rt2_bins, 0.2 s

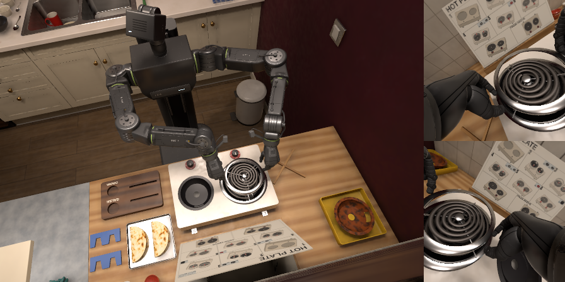R 581 140 1009, -8 20 -98, 100 0 -8, 14, tips 13 21 104, 12 59 106, 5 37 63, -8 34 56, -18 33 50. L 585 317 1008, -9 -20 -98, -100 2 8, 14, tips 13 -21 105, 12 -59 106, 5 -36 63, -9 -34 56, -18 -33 50. Base. Camera 999 54 2030, -50 7 -87, 24 97 -6

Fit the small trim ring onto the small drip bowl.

0 129 96 130 128 128 128 213 128 128 128 128 128 128 128 128 128 128 128 128 128 128 128 128 96 130 128 128 128 213 128 128 128 129 128 128 128 128 128 128 128 128 128 128 128 128 128 128
